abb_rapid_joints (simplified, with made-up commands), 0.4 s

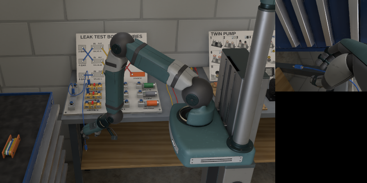R joints 32 62 116 -46 -48, 490 -287 747, 4 -55 -83, 100 8 -1, 26, tips 15 26 124, 24 67 125, 7 68 125. Torso joints 673. Base. Camera 347 1037 1797, -5 -85 -52, -100 6 0
MoveAbsJ [32.1,62.0,116.1,-46.1,-48.2], v10, fine, tool0;
g_MoveTo 25.9;
Set_thumb [15.0,26.5,124.3];
Set_index [24.1,67.1,125.1];
Set_middle [6.5,67.7,125.4];
Set_torso [673.4];
Set_base [0.0,0.0,0.0];

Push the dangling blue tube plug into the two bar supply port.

MoveAbsJ [31.5,66.8,110.2,-45.0,-48.2], v80, fine, tool0;
g_MoveTo 26.2;
Set_thumb [15.1,26.4,124.3];
Set_index [24.1,67.2,125.1];
Set_base [0.1,0.0,0.0];
